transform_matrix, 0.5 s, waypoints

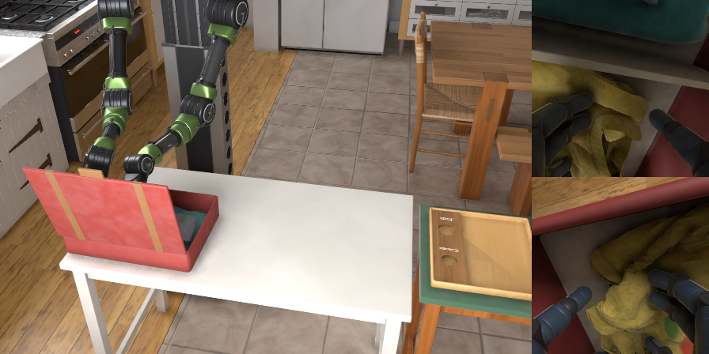R 741 -52 40, 21 11 -97, -97 12 -19, 56, tips 0 -37 145, 12 35 147, -12 36 146. L 754 55 40, 20 -14 -97, 97 16 18, 56, tips 0 37 145, 12 -36 147, -12 -36 146. Base. Camera 2033 859 1232, -80 -21 -56, -24 97 -1
right matrix: -0.095 -0.974 0.207 0.741 -0.986 0.120 0.112 -0.052 -0.134 -0.194 -0.972 0.040; gripper: 0.056; thumb: 0.000 -0.037 0.145; index: 0.012 0.035 0.147; middle: -0.012 0.036 0.146
left matrix: -0.127 0.971 0.204 0.754 0.978 0.156 -0.136 0.055 -0.164 0.183 -0.969 0.040; gripper: 0.056; thumb: 0.000 0.037 0.145; index: 0.012 -0.036 0.147; middle: -0.012 -0.036 0.146
base: 0.000 0.000 0.000

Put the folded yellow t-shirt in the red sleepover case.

right matrix: -0.096 -0.976 0.196 0.741 -0.985 0.121 0.120 -0.052 -0.140 -0.181 -0.973 0.061
left matrix: -0.128 0.972 0.197 0.754 0.976 0.158 -0.148 0.055 -0.175 0.173 -0.969 0.061; gripper: 0.055; index: 0.012 -0.034 0.147
